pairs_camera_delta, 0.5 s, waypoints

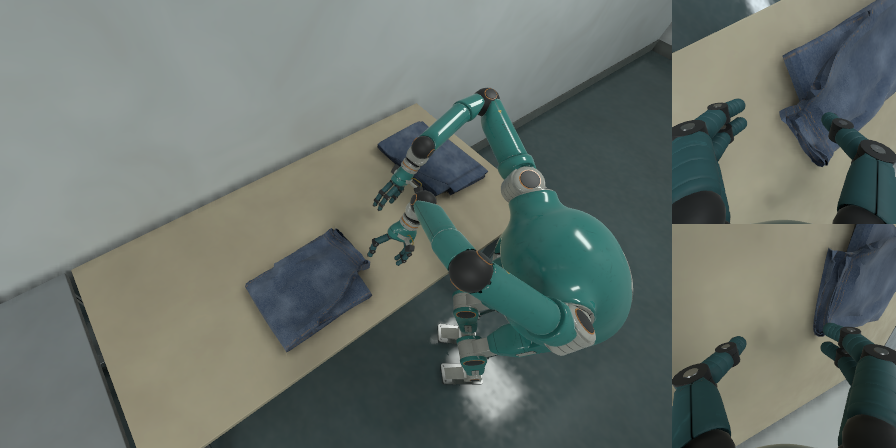R 176 -77 1357, -45 73 52, -58 21 -79, 85, tips 0 -52 145, 12 50 146, -12 50 146. L 159 104 1236, -39 70 60, -91 -22 -34, 85, tips 0 51 145, 12 -50 147, -12 -51 147. Base. Camera 1195, 3 -56 -83

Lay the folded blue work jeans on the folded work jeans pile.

R: position x=-53 y=+74 z=+8 rotation rx=-11.2 ry=-0.8 rz=+8.9 grip=+1 thumb thumb_x=+0 thumb_y=+0 thumb_z=+0 index index_x=+0 index_y=+0 index_z=+0 middle middle_x=+0 middle_y=+1 middle_z=+0 | L: position x=+16 y=+18 z=+55 rotation rx=+6.1 ry=-33.0 rz=-10.2 grip=+1 thumb thumb_x=+0 thumb_y=+0 thumb_z=+1 index index_x=+0 index_y=+0 index_z=+0 middle middle_x=+0 middle_y=+0 middle_z=+0 | base forward=+0 left=+0 turn_left=+0.0
